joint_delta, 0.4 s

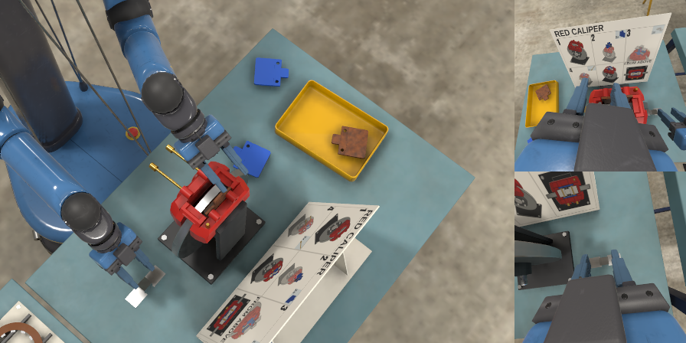R joints 5 0 97 4 -61 -6, 562 -245 125, 57 1 -82, 0 -100 0, 40. L joints -31 19 106 -23 -82 8, 621 -9 345, 75 0 -66, -19 -96 -22, 44. Torso joints 768. Base. Camera 950 -411 1716, -20 30 -93, 77 64 4

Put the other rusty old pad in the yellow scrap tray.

L457492455452556712500 B500500500
